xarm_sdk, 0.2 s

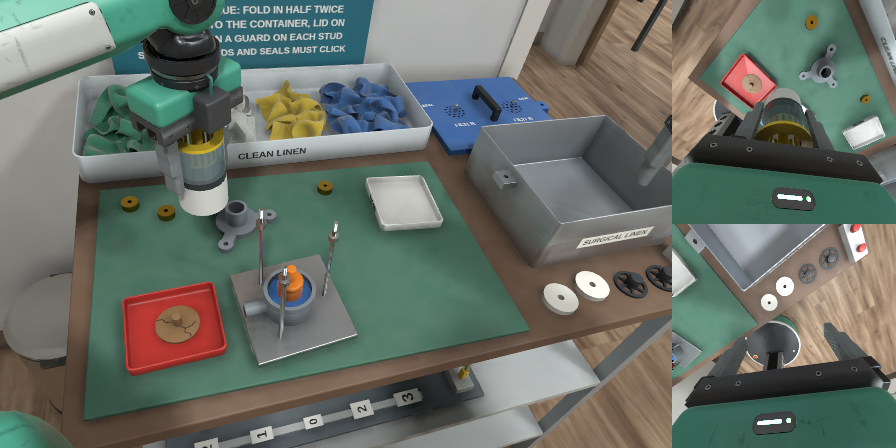R 570 -220 259, 0 0 -100, 0 -100 0, 110. L 494 363 212, 1 -1 -100, 88 -47 1, 58. Base. Camera 77 190 591, 70 1 -72, 13 -98 12
right.set_servo_cartesian([570.5, -219.7, 259.2, 179.9, 0.1, 0.0])
right.set_gripper_position(850)
left.set_servo_cartesian([494.2, 362.8, 212.3, 179.3, 0.2, 62.1])
left.set_gripper_position(445)
base.move(0.0, 0.0, 0.0)

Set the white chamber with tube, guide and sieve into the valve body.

right.set_servo_cartesian([570.5, -220.1, 259.5, 180.0, 0.1, 0.0])
left.set_servo_cartesian([481.6, 315.1, 231.7, 179.5, 0.8, 61.0])
left.set_gripper_position(367)
base.move(0.0, 0.2, 0.0)
